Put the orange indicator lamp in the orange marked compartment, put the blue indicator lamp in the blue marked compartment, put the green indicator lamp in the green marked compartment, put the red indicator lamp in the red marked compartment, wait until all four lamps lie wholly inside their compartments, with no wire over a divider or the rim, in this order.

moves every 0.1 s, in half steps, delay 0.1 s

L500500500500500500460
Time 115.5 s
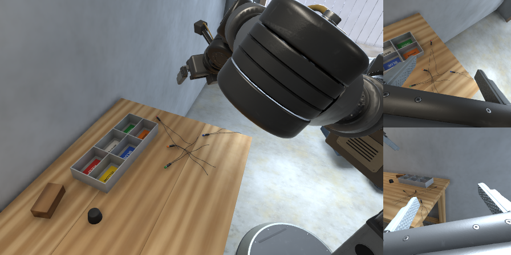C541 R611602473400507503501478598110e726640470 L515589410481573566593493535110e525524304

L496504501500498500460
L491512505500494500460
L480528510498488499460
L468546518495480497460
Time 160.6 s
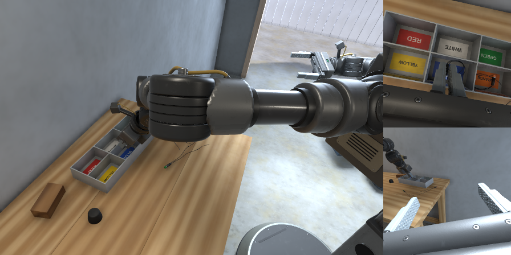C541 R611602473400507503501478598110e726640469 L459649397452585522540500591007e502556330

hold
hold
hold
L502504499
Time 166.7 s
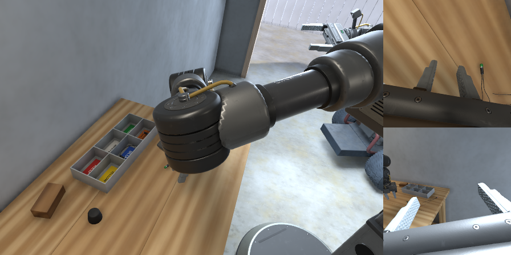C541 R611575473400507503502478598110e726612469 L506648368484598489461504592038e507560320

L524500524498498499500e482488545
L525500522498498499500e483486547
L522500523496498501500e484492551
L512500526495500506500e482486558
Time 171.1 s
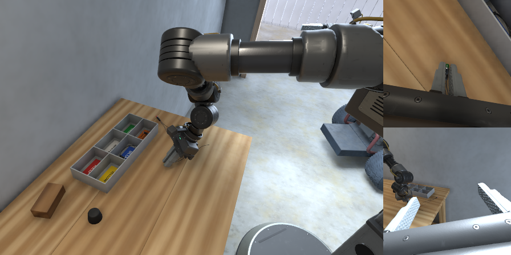C541 R611575473400507503501478598110e726612469 L495662390449584482467501594008e502557373

L486428517502532501500e487446458
L485416519501536502500e487448443
L483410520501540502500e490448428
L481408520501542502500
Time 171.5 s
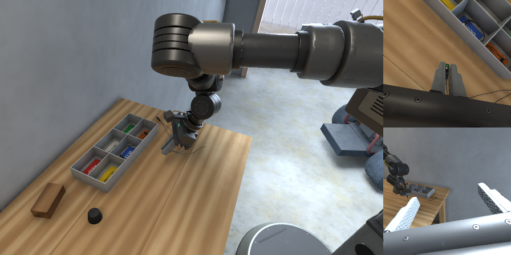C541 R611575473400507503501478598110e726612469 L492648394446584493487499599008e499548365

L482406522501542502500
L482404522501542502500
L484406522501542502500
L480410523501542502500
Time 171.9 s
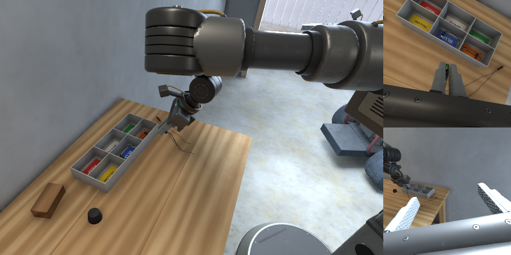C541 R611575473400507503501478598110e726612470 L489629398446583509516499599008e499540347

L477416528501542502500
L471428536503540503500
L465440544503542503500
L456458553501542502500
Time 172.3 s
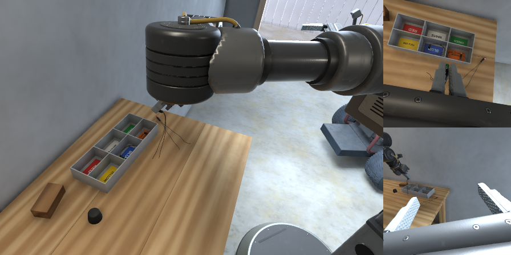C541 R611575473400507503501478598110e726612470 L484613403450583525543499590008e502538330

L450472561501542502500
L443484568501542502500
L439492573502542501500
L437496574502542501500e490488536
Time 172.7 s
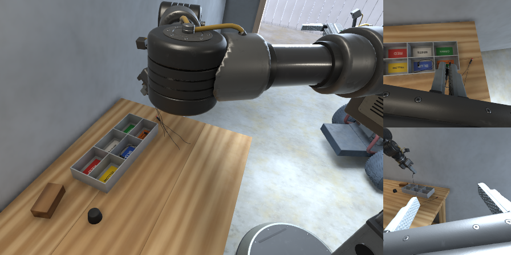C541 R611575473400507503501478598110e726612470 L475606415458582539567499575008e502539328

L439496575503542503500e489482547
L443496572501540504500
L448498564501536502500
L456500553501530502500
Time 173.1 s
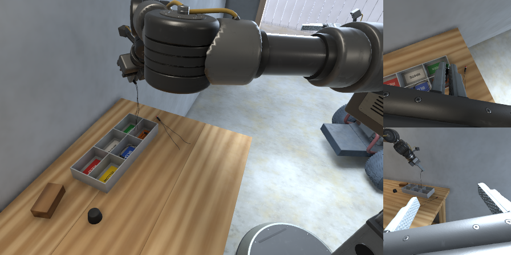C541 R611575473400507503501478598110e726612469 L463605429469581550585499553008e500536337

L465498542502524501500
L477498528501516502500
L486498517500510500500
L494500508
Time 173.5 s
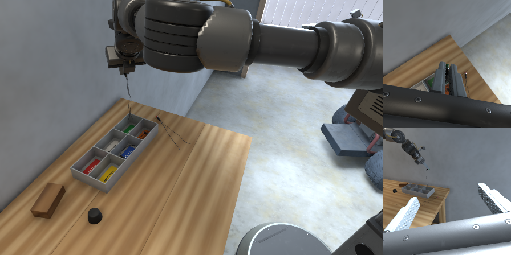C541 R611575473400507503501478598110e726612469 L455605438478581555593500538008e499534346

hold
L500500500501500502500
hold
hold
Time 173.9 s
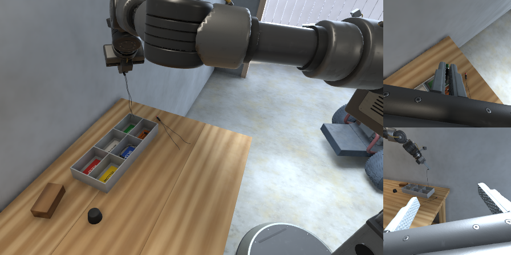C541 R611575473400507503501478598110e726612469 L454605439479581555593500536008e499534348

hold
hold
hold
hold
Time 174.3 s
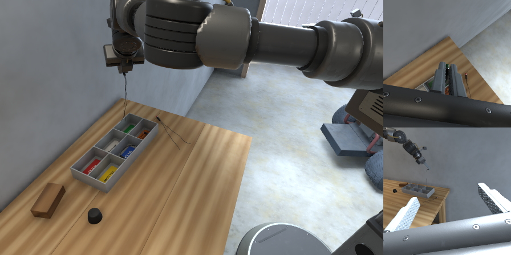C541 R611575473400507503501478598110e726612469 L454605439479581555593500536008e499534348

hold
hold
hold
hold
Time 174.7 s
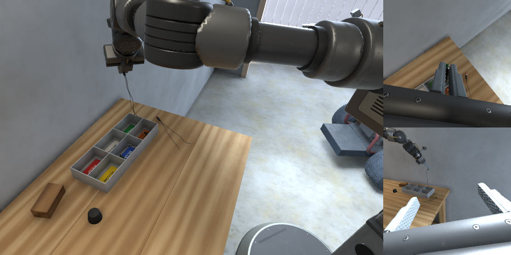C541 R611575473400507503501478598110e726612469 L454605439479581555593500536008e499534348

hold
hold
hold
hold
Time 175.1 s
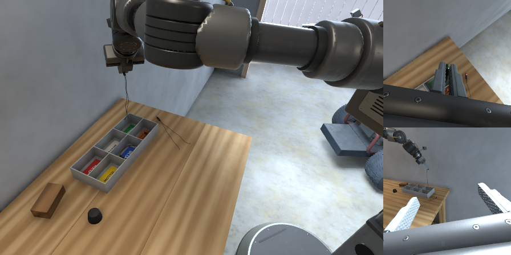C541 R611575473400507503501478598110e726612469 L454605439479581555593500536008e499534348

hold
hold
hold
hold
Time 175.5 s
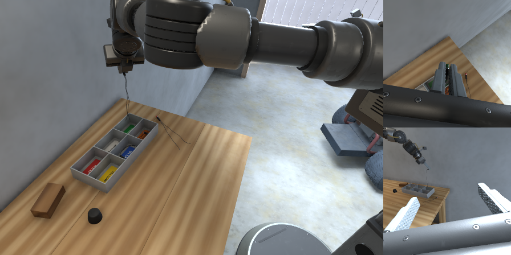C541 R611575473400507503501478598110e726612469 L454605439479581555593500536008e499534348

hold
hold
hold
hold
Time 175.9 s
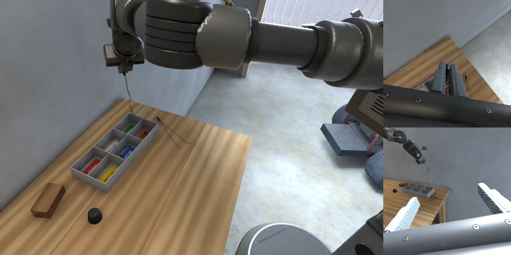C541 R611575473400507503501478598110e726612469 L454605439479581555593500536008e499534348

hold
hold
hold
hold
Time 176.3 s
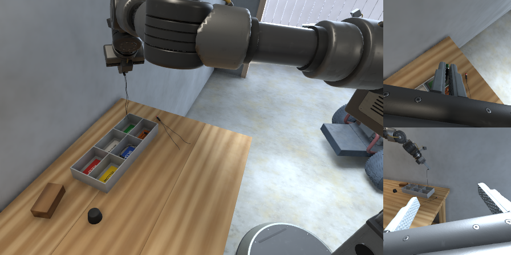C541 R611575473400507503501478598110e726612469 L454605439479581555593500536008e499534348

hold
hold
hold
hold
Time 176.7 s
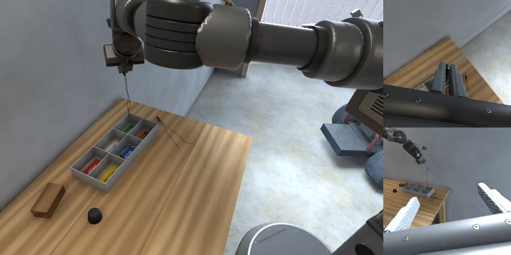C541 R611575473400507503501478598110e726612469 L454605439479581555593500536008e499534348

hold
hold
hold
hold
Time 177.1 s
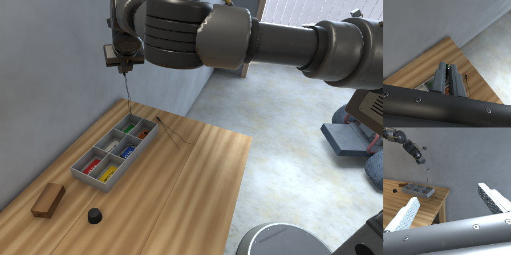C541 R611575473400507503501478598110e726612469 L454605439479581555593500536008e499534348

hold
hold
hold
hold
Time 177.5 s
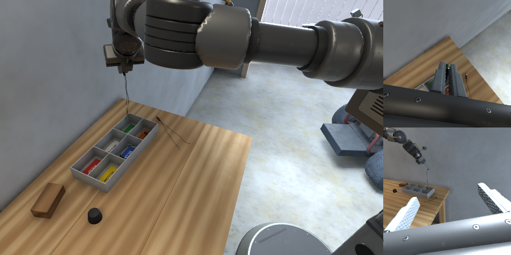C541 R611575473400507503501478598110e726612469 L454605439479581555593500536008e499534348

hold
hold
hold
L501506502
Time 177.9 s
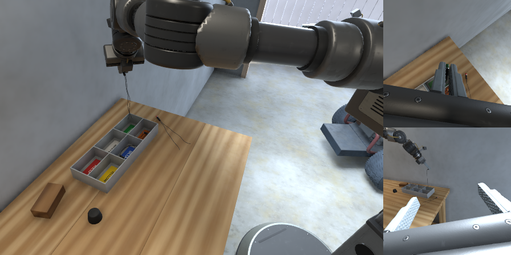C541 R611575473400507503501478598110e726612469 L454605439479581555593500536008e499534348

L500516506499500498500
L498530515
L497542524
L497554524498500501500
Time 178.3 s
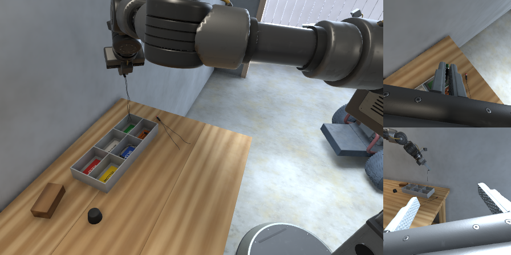C541 R611575473400507503501478598110e726612469 L454608441479581555593499536008e499535350

L495560518496500499500
L492562502
L490560486
L484558469498498501500
